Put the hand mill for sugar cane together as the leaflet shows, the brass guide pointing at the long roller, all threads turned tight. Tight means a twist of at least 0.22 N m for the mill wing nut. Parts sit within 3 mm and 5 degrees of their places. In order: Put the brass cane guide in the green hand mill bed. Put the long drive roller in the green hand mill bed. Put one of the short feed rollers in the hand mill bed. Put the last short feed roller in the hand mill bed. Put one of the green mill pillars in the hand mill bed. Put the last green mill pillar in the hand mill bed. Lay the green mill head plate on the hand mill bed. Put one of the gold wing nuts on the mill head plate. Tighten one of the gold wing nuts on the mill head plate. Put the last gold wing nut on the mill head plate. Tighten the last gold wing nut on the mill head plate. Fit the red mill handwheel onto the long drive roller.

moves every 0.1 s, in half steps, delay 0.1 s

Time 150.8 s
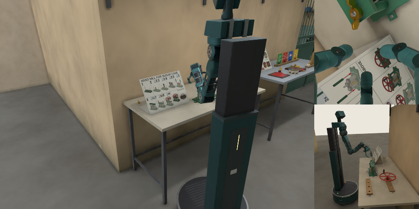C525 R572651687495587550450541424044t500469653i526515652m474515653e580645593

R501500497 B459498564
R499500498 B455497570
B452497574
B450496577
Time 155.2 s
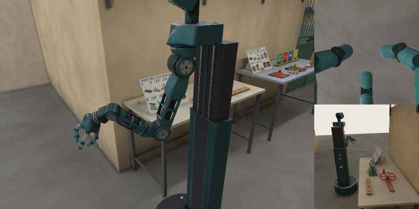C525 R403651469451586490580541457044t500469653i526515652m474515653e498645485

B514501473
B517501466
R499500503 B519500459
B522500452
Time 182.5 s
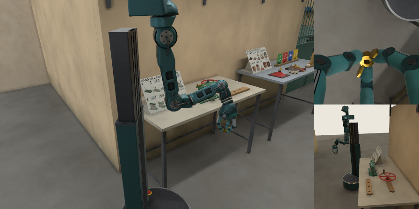C525 R590660508500600500449500586014t500485652i514508651m488507651e518619516

Rt502518490i487485490m504489496 B471499536
R491496505t502518490i487485490m504489496 B460499547
Rt502518490i487485490m504489496 B452498556
Rt502518490i487485490m504489496 B448498563
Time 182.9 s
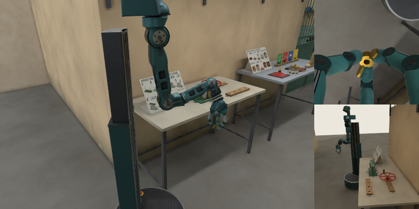C525 R577660523500600500439500579014t500485652i514508651m488507651e506619520

Rt502518490i487485490m504489496 B448497565
Rt502518490i487485490m504489496 B451498562
Rt502518490i487485490m504489496 B458498553
Rt502518490i487485490m504489496 B468499541
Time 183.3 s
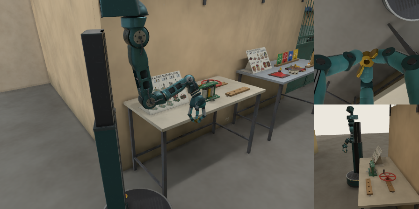C525 R552660540501600500425500566014t500485652i514508651m488507651e483619525

Rt502518490i487485490m504489496 B481500526
R506502499t502518490i487485490m504489496 B493500508
Rt502518490i487485490m504489496 B500500495
Rt502518490i487485490m504489496 B501500483
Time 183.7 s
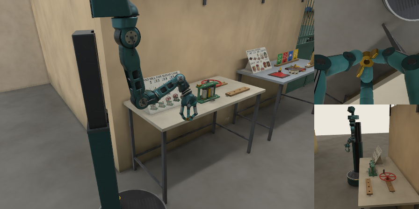C525 R543660544501600500421501561014t500485652i514508651m488507651e473619525

Rt502518490i487485490m504489496 B501500471
R496498497t502518490i487485490m504489496 B501500459
Rt502518490i487485490m504489496 B500500448
R498498496t502518490i487485490m504489496 B500500440
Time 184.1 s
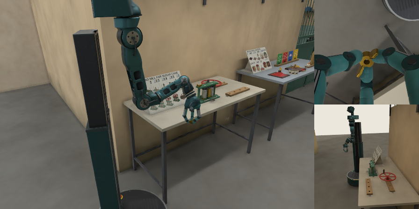C525 R547660534500600500428500569014t500485652i514508651m488507651e474619522

Rt502518490i487485490m504489496 B500500432
Rt502518490i487485490m504489496 B501500427
Rt502518490i487485490m504489496 B501500424
Rt502518490i487485490m504489496 B501500422
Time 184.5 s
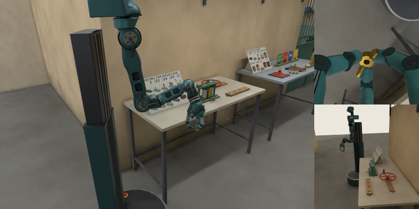C525 R549660512500600500443500582014t500485652i514508651m488507651e475619516

Rt502518490i487485490m504489496 B500500422
Rt502518490i487485490m504489496 B500500425
Rt502518490i487485490m504489496 B500500429
Rt502518490i487485490m504489496 B500500436
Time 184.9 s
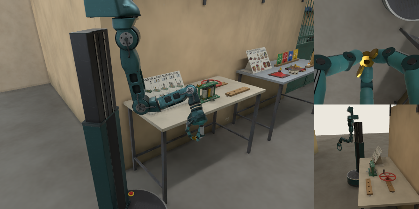C525 R545660488500600500464500593014t500485652i514508651m488507651e475619509

Rt502518490i487485490m504489496 B500500443
Rt502518490i487485490m504489496 B500500453
Rt502518490i487485490m504489496 B500500463
Rt502518490i487485491m504489496 B500500475
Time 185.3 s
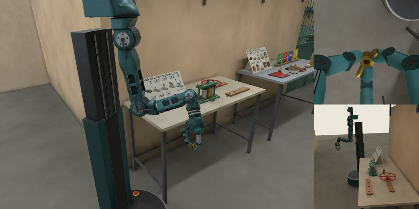C525 R540660472500600500479500598014t500485652i514508651m488507651e474619504

R501500502t502518490i487485491m504489496 B500500486
R502500504t502518490i487485490m504489496 B501500497
Rt502519490i487485490m504489496 B504500504
Rt502519490i487485490m504489496 B508500509
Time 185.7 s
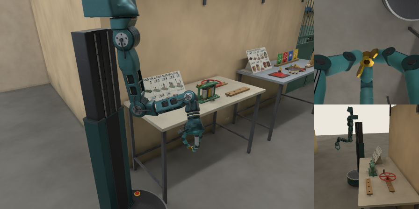C525 R539660469500600500483500599014t500485652i514508651m488507651e474619503

Rt502518490i487485490m504489496 B512500513
Rt502518490i487485490m504489496 B516500517
Rt502518490i487485490m504489496 B520500521
Rt502518490i487485490m504489496 B524500525
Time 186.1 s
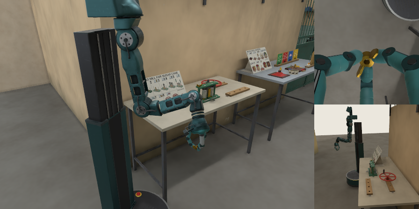C525 R545660470500600500479500598014t500485652i514508651m488507651e478619501

Rt502518490i487485490m504489496 B528501529
Rt502518490i487485490m504489496 B532501533
Rt502518490i487485490m504489496 B536501535
Rt502518490i487485490m504489496 B539501538
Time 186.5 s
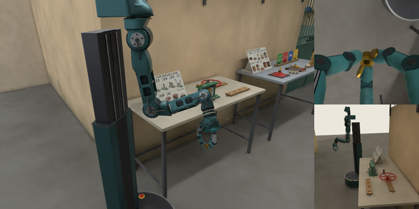C525 R560660474500600500471500596014t500485652i514508651m488507651e490619499

Rt502518490i487485490m504489496 B542502542
Rt502518490i487485490m504489496 B546502546
R501500502t502518490i487485490m504489496 B550502548
Rt502518490i487485490m504489496 B553503551
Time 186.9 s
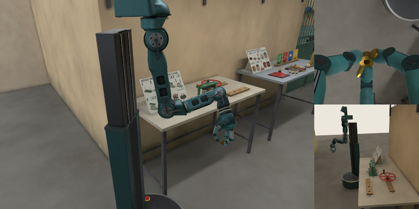C525 R582660481500600500459500591014t500485652i514508651m488507651e508619497

Rt502518490i487485490m504489496 B555503554
Rt502518490i487485490m504489496 B558503555
R501500502t502518490i487485490m504489496 B561503558
Rt502518490i487485490m504489496 B563504562
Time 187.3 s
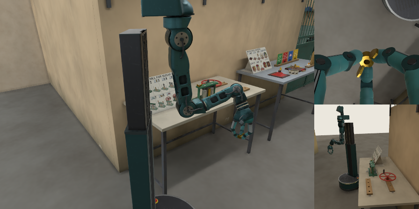C525 R608660494500600500444500583014t500485652i514508651m488507651e532619498

Rt502518490i487485490m504489496 B565504564
Rt502518490i487485490m504489496 B567504564
Rt502518490i487485490m504489496 B569505566
Rt502518490i487485490m504489496 B571505568
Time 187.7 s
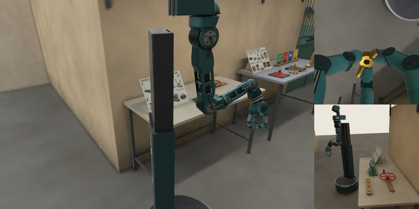C525 R636660516500600500429500570014t500485652i514508651m488507651e560619504

Rt502518490i487485490m504489496 B573505568
Rt502518490i487485490m504489496 B574505569
Rt502518490i487485490m504489496 B574505571
Rt502518490i487485490m504489496 B575506572
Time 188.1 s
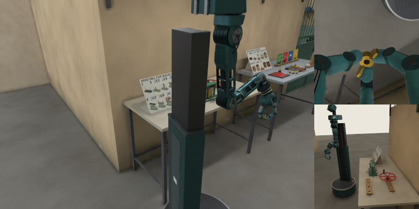C525 R661660545500600500416500554014t500485652i514508651m488507651e589619517

Rt502518490i487485490m504489496 B575506573
Rt502518490i487485490m504489496 B576506572
Rt502518490i487485491m504489496 B576506571
Rt502518490i487485491m504489496 B576506571
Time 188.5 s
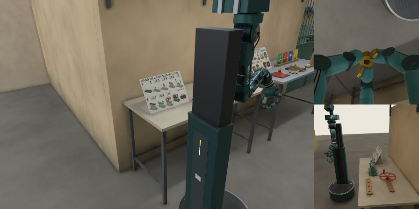C525 R679660580500600500406500533014t500485652i514508651m488507651e615619537

Rt502518490i487485490m504489496 B576506571
Rt502518490i487485490m504489496 B575505570
Rt502518490i487485490m504489496 B574505570
Rt502518490i487485490m504489496 B573506570
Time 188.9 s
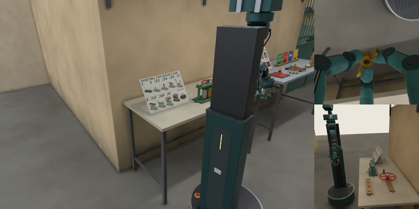C525 R690660618500600500401500512014t500485652i514508651m488507651e637619562

Rt502518490i487485490m504489496 B571505569
Rt502518490i487485490m504489496 B570505565
Rt502518490i487485490m504489496 B568505564
Rt502518490i487485490m504489496 B566505563
